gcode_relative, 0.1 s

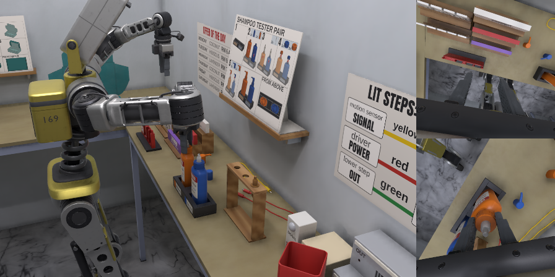R 359 -133 176, 0 0 -100, 64 76 0, 35. L 389 252 352, 0 0 -100, 7 -100 0, 48. Base. Camera -17 -1375 793, 31 86 -41, 94 -35 0

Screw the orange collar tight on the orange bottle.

T1 G91 G1 X0.3 Y-0.1 Z0.3 A0.0 B-0.1 C-0.8 S22.0
